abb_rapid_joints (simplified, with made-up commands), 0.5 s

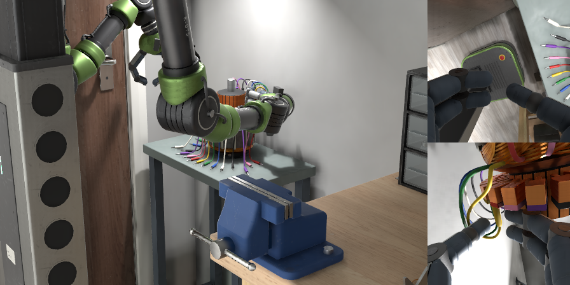R joints -20 5 75 -74 16 -12, 585 116 175, 25 97 0, -96 25 13, 16, tips 0 -18 146, 12 15 146, -12 15 147. L joints 16 -15 140 21 -103 145, 335 273 209, -18 8 -98, 86 -47 -19, 13, tips 0 16 130, 12 -14 131, -12 -14 131. Torso joints 665. Base. Camera -619 -1353 672, 55 77 -32, 81 -59 -1
T_ROB_R: MoveAbsJ [-19.9,5.3,75.4,-74.3,16.3,-12.0], v10, fine, tool0;
T_ROB_R: g_MoveTo 15.8;
T_ROB_R: Set_thumb [0.0,-17.9,146.3];
T_ROB_R: Set_index [11.5,14.8,146.3];
T_ROB_R: Set_middle [-11.5,15.1,146.8];
T_ROB_L: MoveAbsJ [16.0,-15.0,140.3,20.8,-103.2,144.7], v10, fine, tool0;
T_ROB_L: g_MoveTo 13.3;
T_ROB_L: Set_thumb [0.0,16.0,129.7];
T_ROB_L: Set_index [11.5,-14.4,130.8];
T_ROB_L: Set_middle [-11.5,-14.4,130.8];
Set_torso [665.4];
Set_base [0.0,0.0,0.0];

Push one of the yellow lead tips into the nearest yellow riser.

T_ROB_R: MoveAbsJ [-18.2,3.8,77.5,-78.0,17.9,-8.4], v40, fine, tool0;
T_ROB_R: g_MoveTo 14.1;
T_ROB_R: Set_thumb [0.0,-17.0,146.3];
T_ROB_R: Set_index [11.5,15.1,146.1];
T_ROB_R: Set_middle [-11.5,14.9,146.9];
T_ROB_L: g_MoveTo 13.4;
T_ROB_L: Set_thumb [0.0,16.2,130.0];
T_ROB_L: Set_index [11.5,-14.5,130.7];
T_ROB_L: Set_middle [-11.5,-14.5,130.7];
Set_base [-0.1,-0.1,0.0];
